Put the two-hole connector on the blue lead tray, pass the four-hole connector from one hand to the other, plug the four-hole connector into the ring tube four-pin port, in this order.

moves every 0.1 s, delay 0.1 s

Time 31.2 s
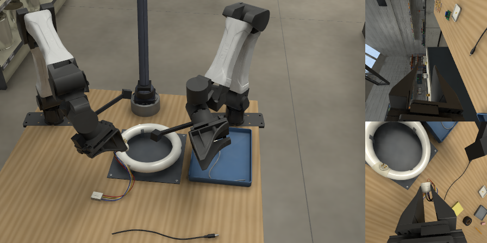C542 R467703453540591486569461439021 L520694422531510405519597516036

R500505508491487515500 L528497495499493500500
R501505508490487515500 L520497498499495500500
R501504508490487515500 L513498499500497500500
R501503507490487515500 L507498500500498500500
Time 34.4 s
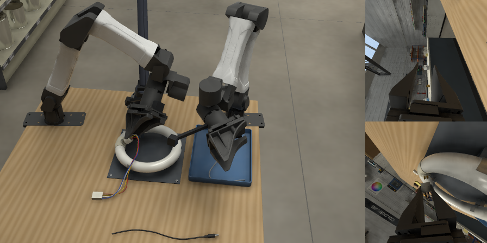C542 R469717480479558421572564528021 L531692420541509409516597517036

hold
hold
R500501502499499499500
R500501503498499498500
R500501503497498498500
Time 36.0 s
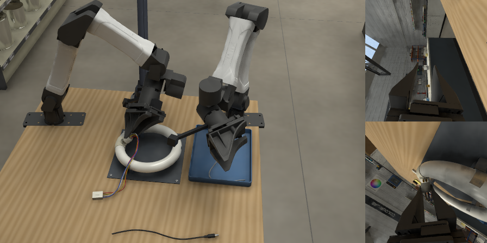C542 R468718482483555418572563528021 L531692420541509409516597517036

R495503500500501500500
R492504501501502502500
R490505504502501504500
R488506505503501505500
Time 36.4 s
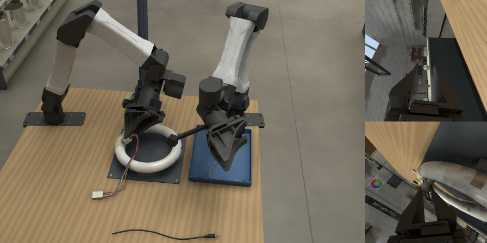C542 R468718482483555418573563527021 L531692420541509409516597517036

R485507504504502506500
hold
R486507506504501507500
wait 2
R482510505505503508500
R478512508507503510500
R471515511510504514500
R463518514513505518500
R454521517516507522500
R445525520519509526500
R437527524522511530500
R429528527525512533500
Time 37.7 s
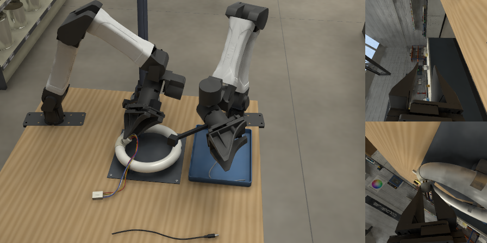C542 R467720482483557419573563528021 L531692420541509409516597517036

R423528531528514536500
R419526534529515538500
R417526535530516539500
R416526535
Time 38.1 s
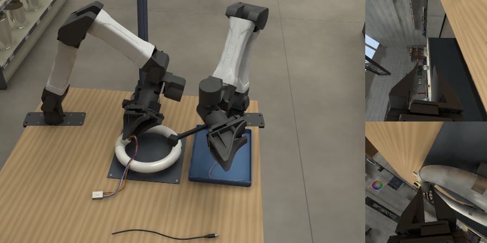C542 R466721483481558421572563529021 L531692420541509409516597517036

R416526535
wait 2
R420526533528514538500
R426525529526513535500
R436523523522512531500
R447520517518509525500
R458517512514507520500
R468515508511505515500
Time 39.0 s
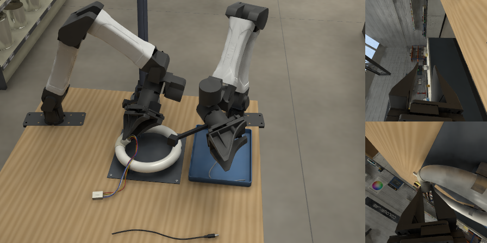C542 R467719482481556419573563527021 L531692420541509409516597517036

R480511504507503510500
R491506500503502504500
R499501498500501500500
R505496497498500497500
R507496497497499496500
R506496497498499497500
R501500497500500499500
R498502500501500501500
R498503501
hold
R497502499501501501500
hold
hold
R497502500501500501515
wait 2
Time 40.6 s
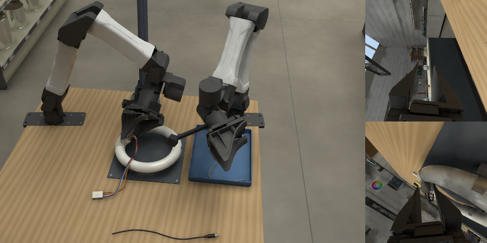C542 R466720482481556420572564527036 L531692420541509409516597517036

R499501500501501500500
hold
R501498503
R503495505
R506489506500501499500
R508484508500501498500
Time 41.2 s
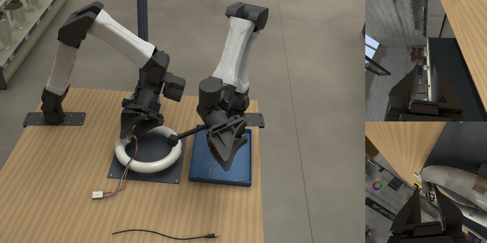C542 R467719482480557420572564527036 L531692420541509409516597517036

R510479507500501495500
R509475503500502492500
R508470497499503488500
R507465494499503485500
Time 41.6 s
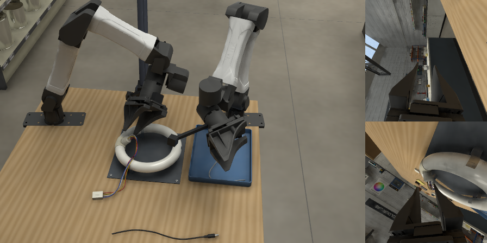C542 R470712484481557420576560525036 L531692420541509409516597517036

R506463492499503484500
R504466491499503485500
R502476494500502489500
R501487496
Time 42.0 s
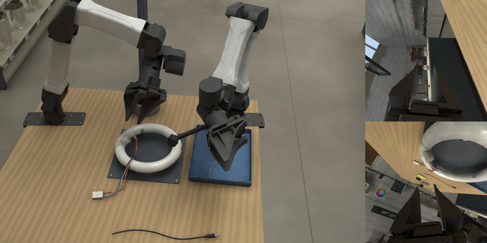C542 R472699481489558419586545522036 L531692420541509409516597517036

R500494498501501497500
hold
R501497500
R501497500500500499500
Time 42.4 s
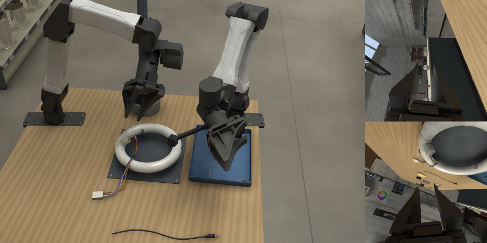C542 R472697480491559420589541521036 L531692420541509409516597517036

hold
hold
hold
hold
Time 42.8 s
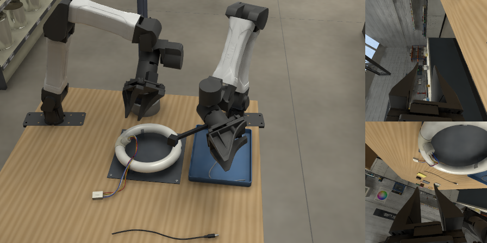C542 R472697480491559420589541521036 L531692420541509409516597517036

hold
hold
hold
hold
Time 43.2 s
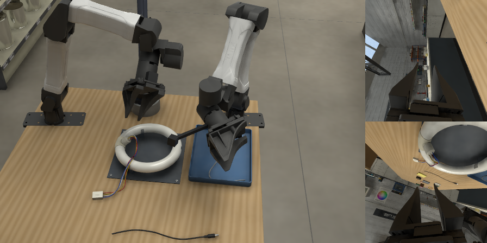C542 R472697480491559420589541521036 L531692420541509409516597517036

done
